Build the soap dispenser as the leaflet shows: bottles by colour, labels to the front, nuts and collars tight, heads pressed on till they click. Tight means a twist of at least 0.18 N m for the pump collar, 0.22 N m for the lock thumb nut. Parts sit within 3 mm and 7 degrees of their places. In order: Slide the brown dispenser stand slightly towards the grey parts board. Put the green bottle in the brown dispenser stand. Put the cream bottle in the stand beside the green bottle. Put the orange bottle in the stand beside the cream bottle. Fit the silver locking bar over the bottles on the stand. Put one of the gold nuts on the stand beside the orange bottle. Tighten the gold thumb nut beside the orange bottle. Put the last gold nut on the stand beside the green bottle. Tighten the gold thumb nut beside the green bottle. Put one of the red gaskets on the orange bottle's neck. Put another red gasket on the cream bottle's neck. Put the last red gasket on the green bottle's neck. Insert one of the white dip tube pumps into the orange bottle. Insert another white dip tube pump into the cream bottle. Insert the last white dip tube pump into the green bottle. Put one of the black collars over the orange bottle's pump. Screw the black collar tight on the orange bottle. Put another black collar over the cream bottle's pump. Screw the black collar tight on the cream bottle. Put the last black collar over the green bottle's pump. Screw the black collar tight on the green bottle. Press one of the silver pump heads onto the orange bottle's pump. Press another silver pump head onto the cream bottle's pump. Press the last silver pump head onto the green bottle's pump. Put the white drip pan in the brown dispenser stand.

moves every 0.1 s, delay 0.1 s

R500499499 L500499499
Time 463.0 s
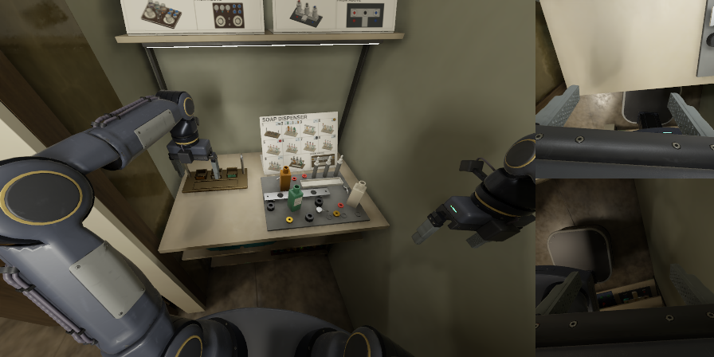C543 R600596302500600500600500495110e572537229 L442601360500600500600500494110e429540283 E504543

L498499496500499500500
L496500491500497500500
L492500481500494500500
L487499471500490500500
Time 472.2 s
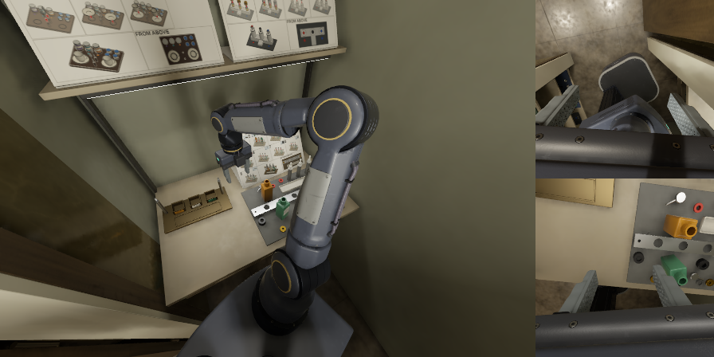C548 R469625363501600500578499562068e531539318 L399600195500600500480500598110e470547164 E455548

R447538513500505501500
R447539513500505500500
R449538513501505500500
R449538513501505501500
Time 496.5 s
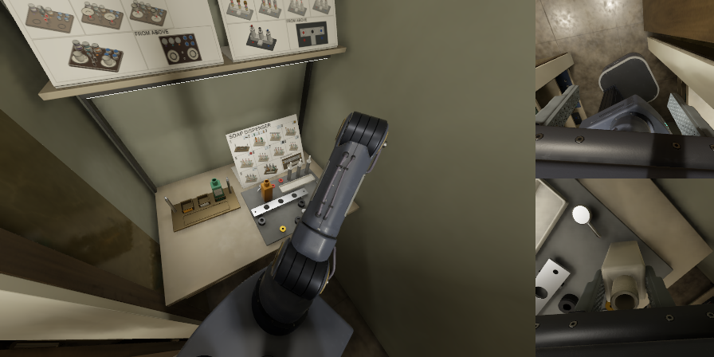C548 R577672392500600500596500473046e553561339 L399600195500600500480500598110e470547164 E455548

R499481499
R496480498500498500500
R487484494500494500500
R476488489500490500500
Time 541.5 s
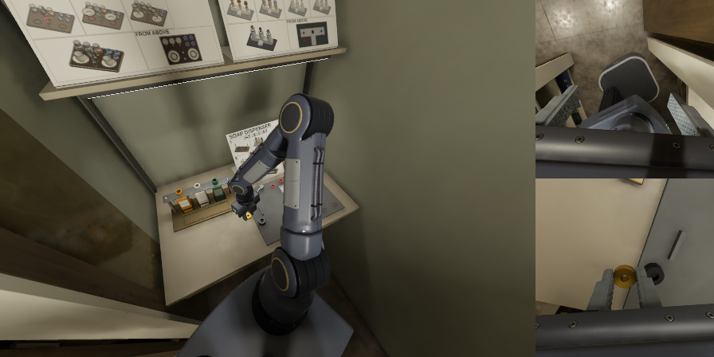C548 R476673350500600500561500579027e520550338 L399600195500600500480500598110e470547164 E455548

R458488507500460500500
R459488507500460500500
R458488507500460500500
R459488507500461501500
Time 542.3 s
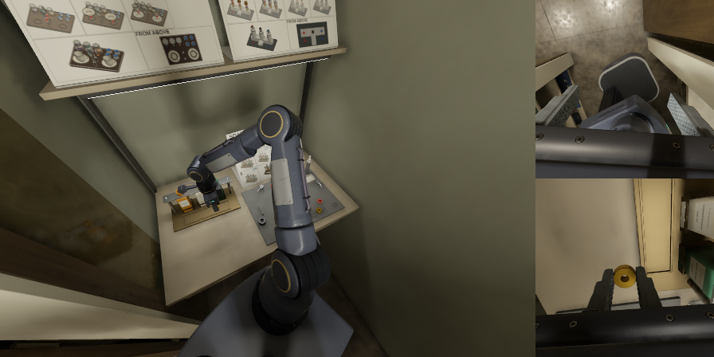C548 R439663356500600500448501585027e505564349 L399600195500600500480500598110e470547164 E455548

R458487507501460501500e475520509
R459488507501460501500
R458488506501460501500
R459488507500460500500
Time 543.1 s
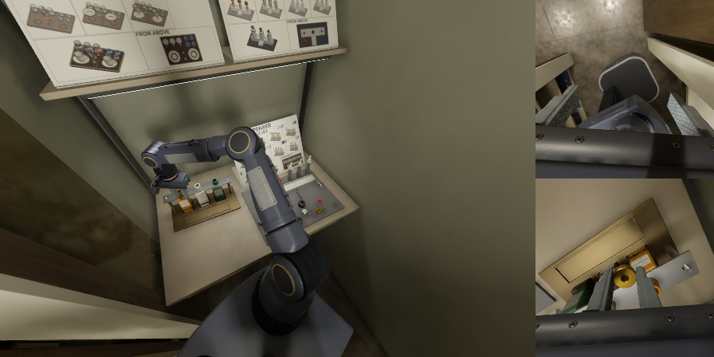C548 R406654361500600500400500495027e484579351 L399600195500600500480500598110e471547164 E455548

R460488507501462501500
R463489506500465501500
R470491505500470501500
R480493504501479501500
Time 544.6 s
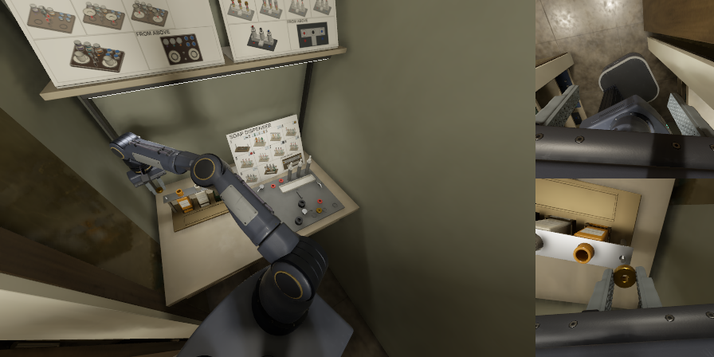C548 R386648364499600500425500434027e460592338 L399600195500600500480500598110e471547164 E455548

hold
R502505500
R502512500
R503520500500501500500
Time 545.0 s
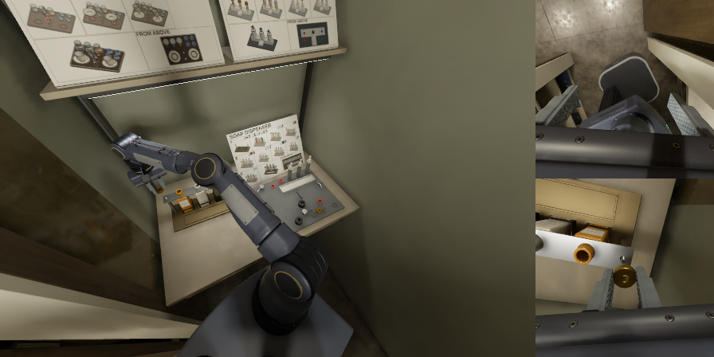C548 R386650364499600500425500434027e461592339 L399600195500600500480500598110e471547164 E455548

R502523500
R502519500
R501512500
R501506500
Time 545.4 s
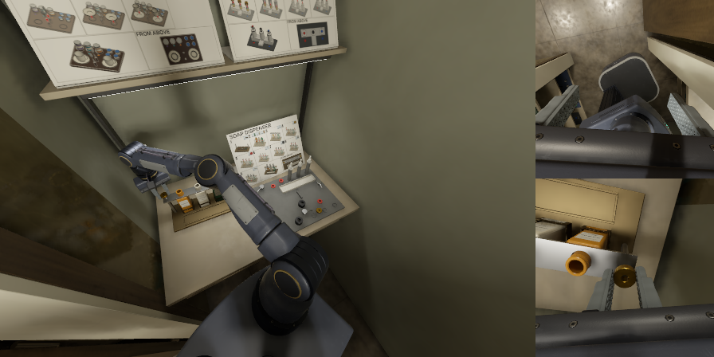C548 R386658364499600500425500434027e462596341 L399600195500600500480500598110e471547164 E455548

R501506499
R501505500
R501505500
Re499505501
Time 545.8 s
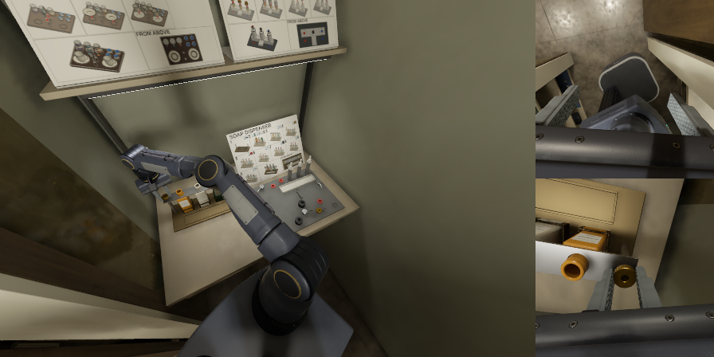C548 R386661364499600500425500434027e462597341 L399600195500600500480500598110e471547164 E455548

hold
hold
hold
R501501499500517499500
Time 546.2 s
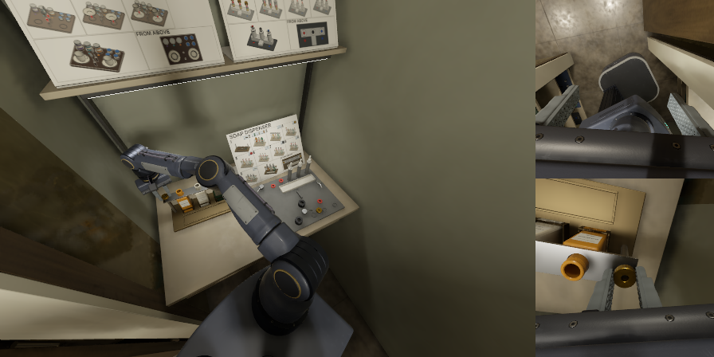C548 R386660364499600500425500434027e461597341 L399600195500600500480500598110e471547164 E455548

R501501499500535499500
R501500499500551499500
R501500499500558500500
R501500499500561500500e499500500
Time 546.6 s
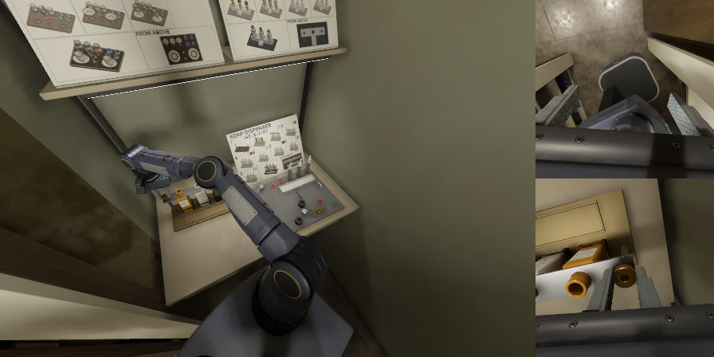C548 R386660364500600500402500481027e461597340 L399600195500600500480500598110e471547164 E455548

R501500499500561499500
R501500499500562499500
R501500499500562499500
R501500499500562500500
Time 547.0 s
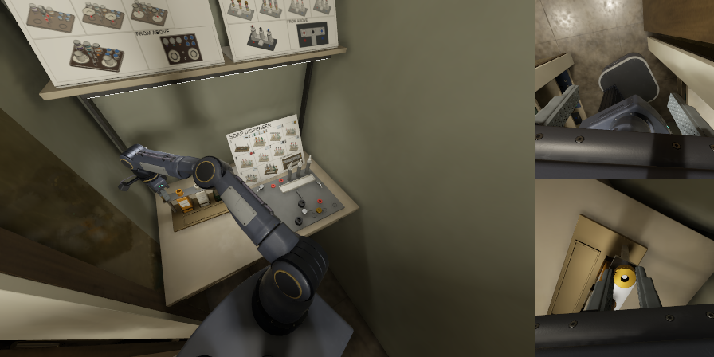C548 R386660364500600500429500571027e460596339 L399600195500600500480500598110e471547164 E455548

R501500499500562500500
R501500500500561500500
R501500500500562500500e498502500
R501500500500563500500
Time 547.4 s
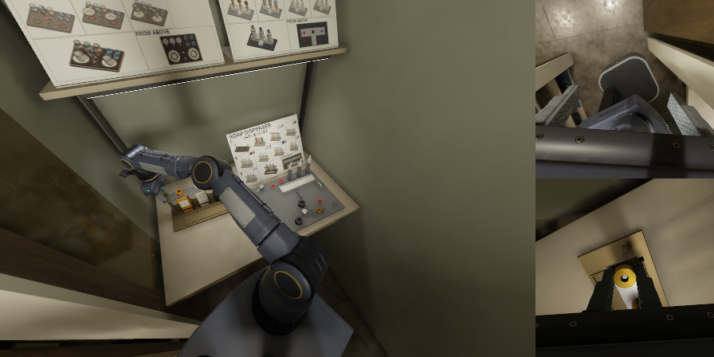C548 R386660364500600500510500600027e460595339 L399600195500600500480500598110e471547164 E455548

R501500500500562500500
R501500500500562500500
R501500500500562500500
R501500500500562500500
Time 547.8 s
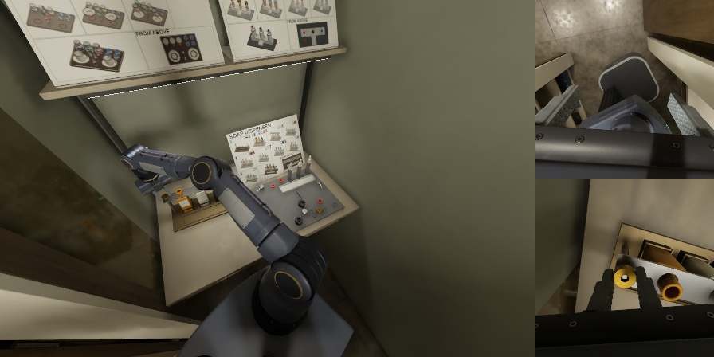C548 R386660364500600500576500565027e460594338 L399600195500600500480500598110e471547164 E455548

R501500500500562500500
R501500500500556500500
R501501500500544500515e499501500
R501501500500528500511
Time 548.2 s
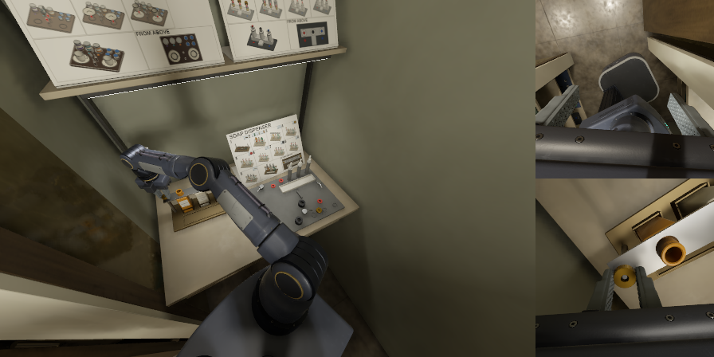C548 R386661364500600500599500483027e459592337 L399600195500600500480500598110e471547164 E455548

hold
hold
hold
hold
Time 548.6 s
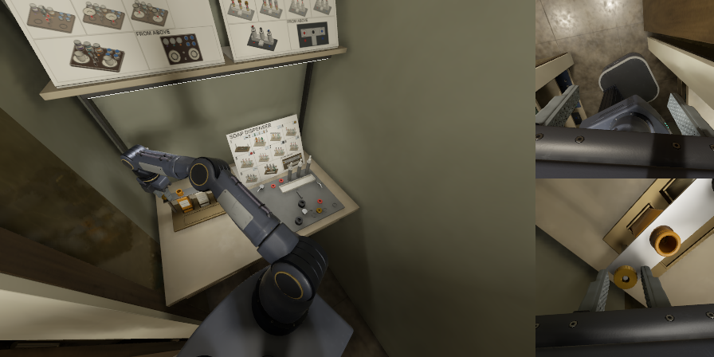C548 R386661364500600500596500473038e459593337 L399600195500600500480500598110e471547164 E455548

R501498499500497500500
R501499499500484500500
R501499499500468500500
R502499500500453500500
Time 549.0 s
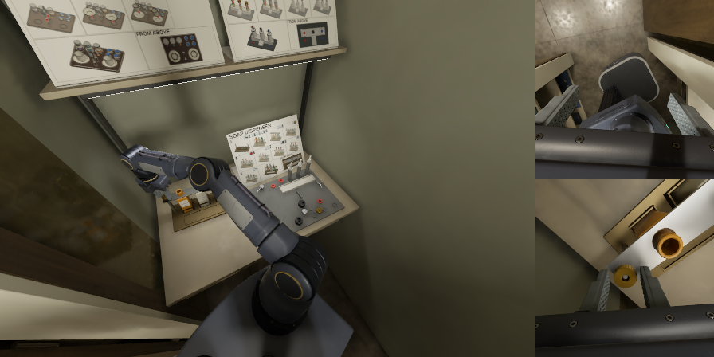C548 R386661364500600500599500488038e459593337 L399600195500600500480500598110e471547164 E455548

R501499500500446500500
R501499500500441501500
R501499499500440501500
R502499500500441500500e502506504
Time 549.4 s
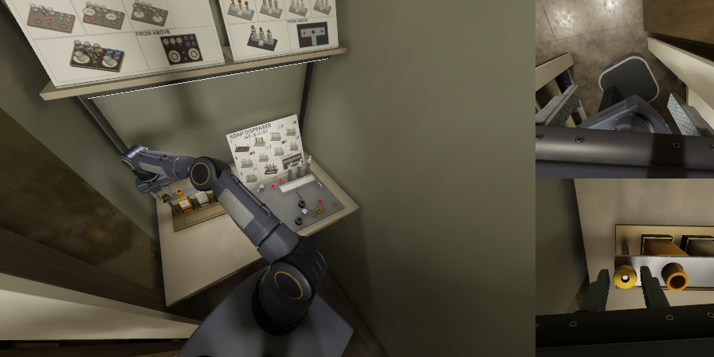C548 R386661364500600500579500561038e459593337 L399600195500600500480500598110e471547164 E455548

R502500500500441500500
R502500500500440500500
R501498499500441500500
R501498499500440500500
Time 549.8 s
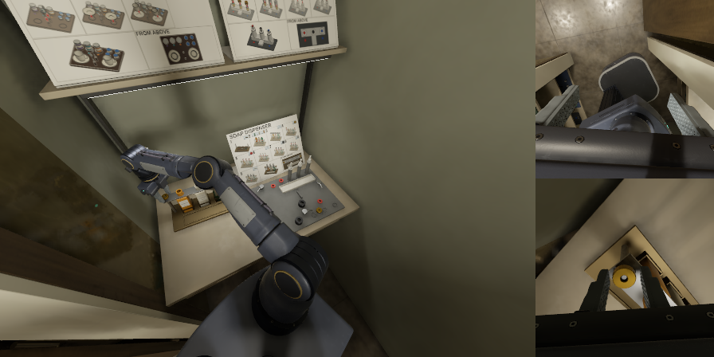C548 R386661364500600500508500600038e460595339 L399600195500600500480500598110e471547164 E455548

R501499499500440500500
R501499500500441501500
R501500500500440501500
R501499500500440500500
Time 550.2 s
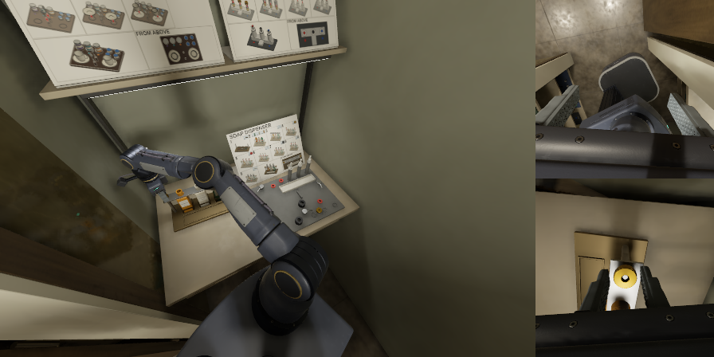C548 R386661364500600500424500565038e461595339 L399600195500600500480500598110e471547164 E455548

R501499499500440500500e500506502
R501499499500440500500
R502500500500442500500
R501499500500447501500
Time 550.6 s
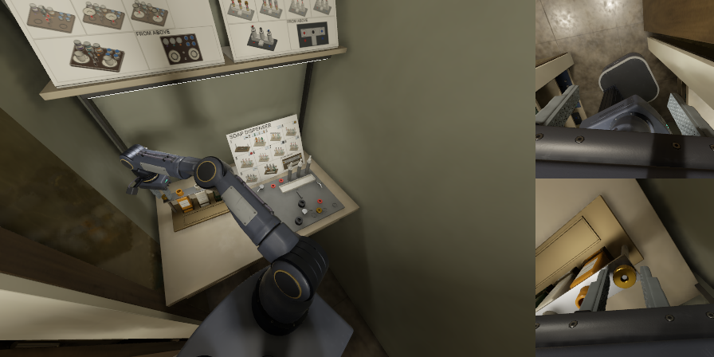C548 R386661364500600500400500497038e461597340 L399600195500600500480500598110e471547164 E455548

R501499500500456501463
R501499500500475500500
R501499499500490500500
R501499499
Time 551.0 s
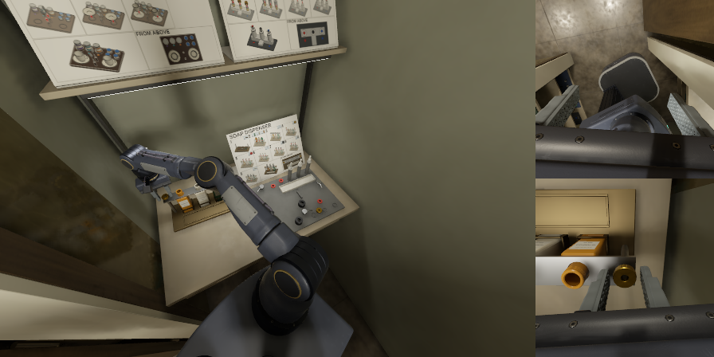C548 R386661364500600500414500449038e461597340 L399600195500600500480500598110e471547164 E455548

hold
hold
R501499500500500500500
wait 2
R501499500500515500500
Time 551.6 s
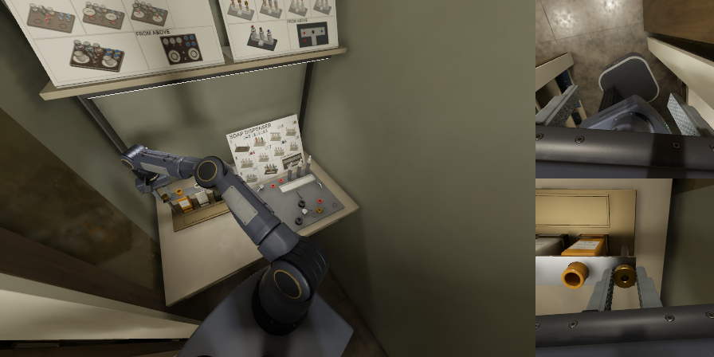C548 R386661364500600500414500449027e461597340 L399600195500600500480500598110e471547164 E455548

R501499500500532500500
R501500500500547500500
R501500500500553500500e499501500
R501500500500555500500
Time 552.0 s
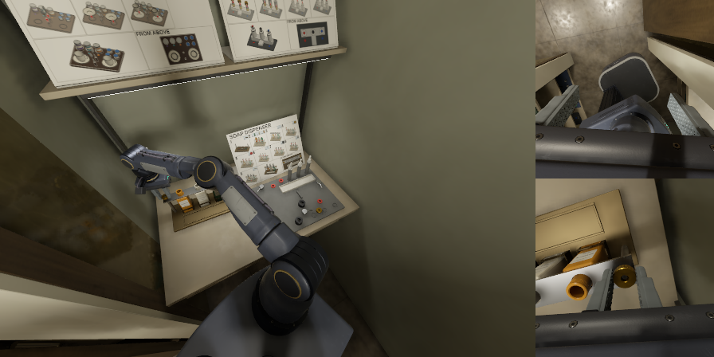C548 R386661364500600500400500494027e461597340 L399600195500600500480500598110e471547164 E455548

R501500500500556499500
R501500500500556499500
R501500500500558500500
R501500500500557500500
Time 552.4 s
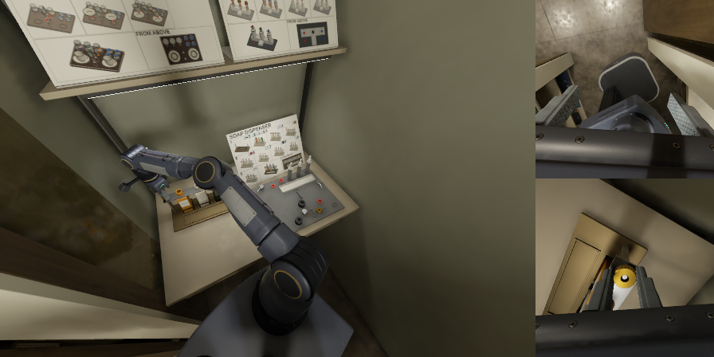C548 R386661364500600500419500559027e460596340 L399600195500600500480500598110e471547164 E455548

R501500499500557499500
R501500499500556499500e500501498
R502500499500557500500
R502500499500557500500
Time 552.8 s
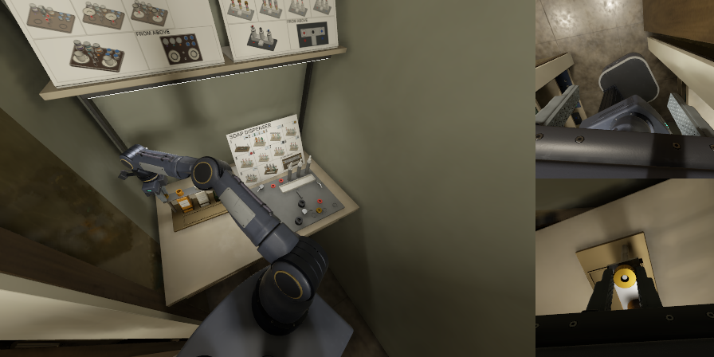C548 R386661364500600500486500599027e460595339 L399600195500600500480500598110e471547164 E455548

R502500499500558500500
R502500499500558499500
R501500499500557499500
R501500499500556500500
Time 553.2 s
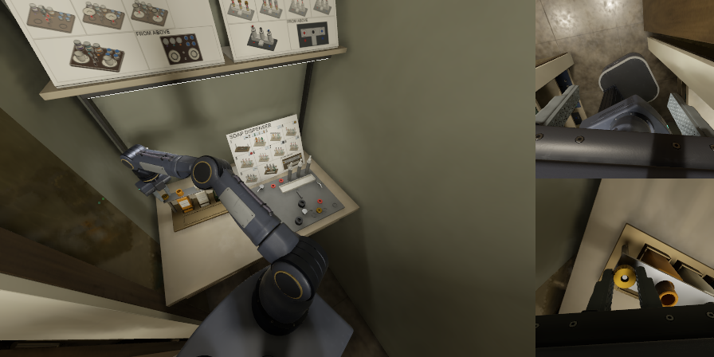C548 R386661364500600500562500578027e460594338 L399600195500600500480500598110e471547164 E455548

R501500499500556500500e500501500
R501500499500550500500
R501500499500542500515
R501500499500524500510
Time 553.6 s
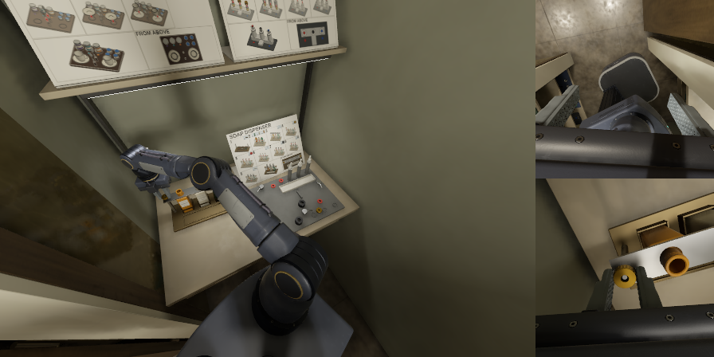C548 R386661364500600500599500513027e460593338 L399600195500600500480500598110e471547164 E455548

R501500499500510500500
hold
hold
hold
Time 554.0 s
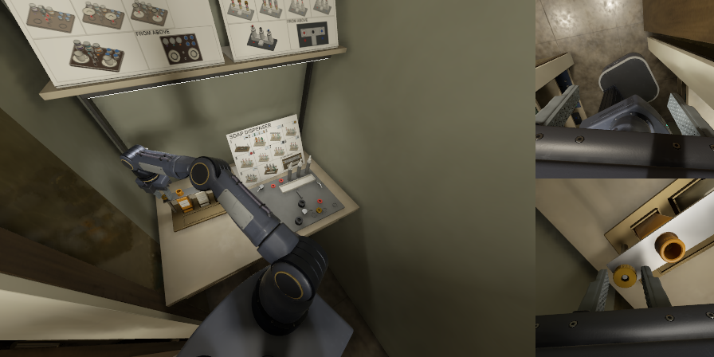C548 R386661364500600500600500491037e459593337 L399600195500600500480500598110e471547164 E455548

R501498500500497500500
R501499500500484500500
R501499499500469500500
R502499500500455500500
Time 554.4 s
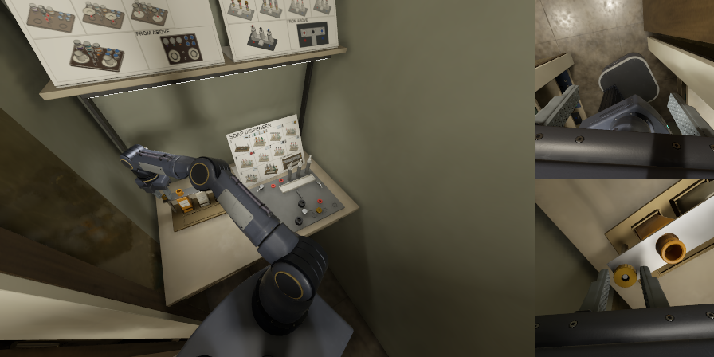C548 R386661364500600500600500499037e459593337 L399600195500600500480500598110e471547164 E455548

R502499500500448500500
R501499500499444501500
R501500499499443500500
R501499500500444500500
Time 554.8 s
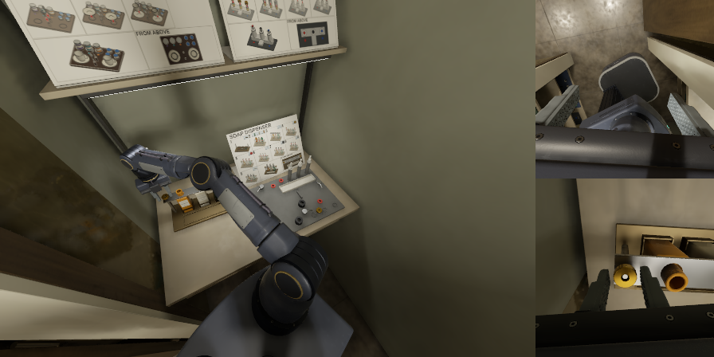C548 R386661364500600500577500564037e460594338 L399600195500600500480500598110e471547164 E455548

R501499499500443501500e502504504
R502499500500444501500
R502500500500444500500
R501499500500443500500
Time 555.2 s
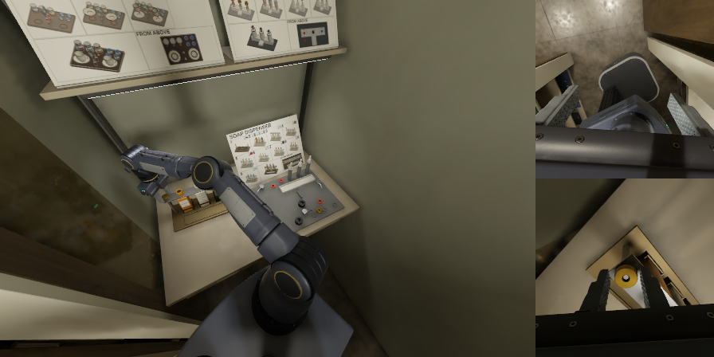C548 R386661364500600500499500600037e460595339 L399600195500600500480500598110e471547164 E455548

R500499499500442501500
R501499500500444501500
R502499500500444501500
R501499500500444500500e501506501
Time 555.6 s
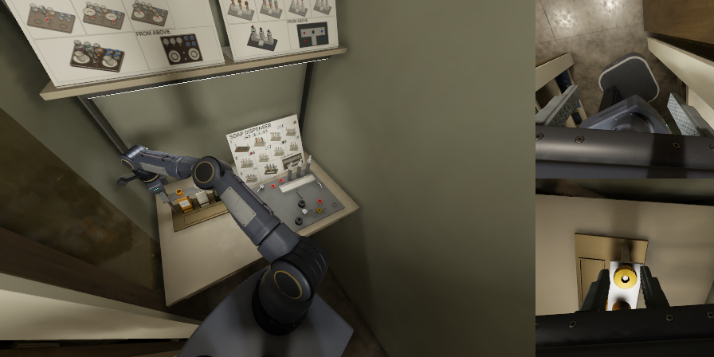C548 R386661364500600500434500575037e460596339 L399600195500600500480500598110e471547164 E455548

R501499500500442500500
R501500500500443500500
R502499500500444501500
R502499499500450501500
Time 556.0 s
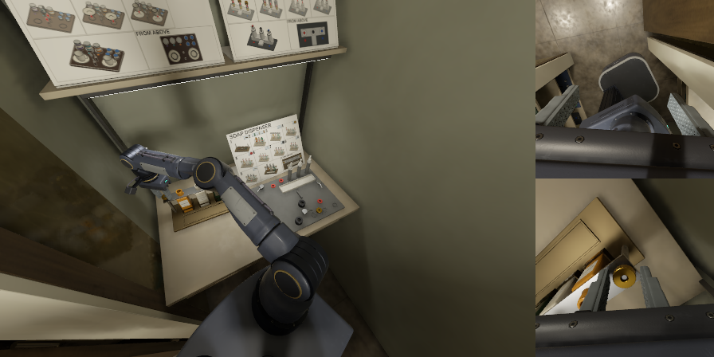C548 R386661364501600500400501505037e460597340 L399600195500600500480500598110e471547164 E455548

R501499500500458501463
R501500500500476500500
R501500499500491500500
hold
